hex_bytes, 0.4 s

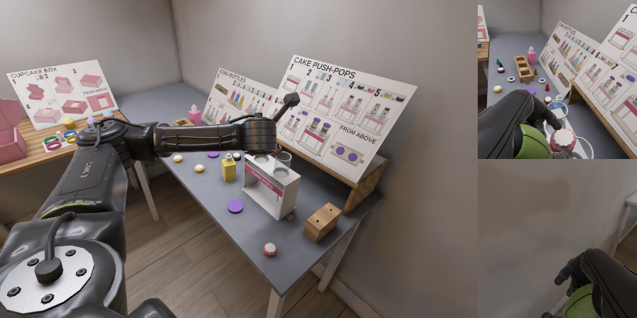R 669 367 -18, 24 80 56, 92 0 -40, 26, tips 15 18 124, 15 75 126, 6 43 74, -10 40 66, -21 39 59. L 96 372 537, 54 76 36, 55 1 -84, 16, tips 15 -24 124, 15 -67 125, 7 -44 67, -10 -42 59, -22 -40 54. Base. Head 42 38. Camera 1415, 0 61 79, 100 0 0

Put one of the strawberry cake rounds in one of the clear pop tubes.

7FD8057FF800800800BAF80080080080080080080080080080080080080080080088F876934800800800FB6800800800800800800800800800800800800800800800800800800800800
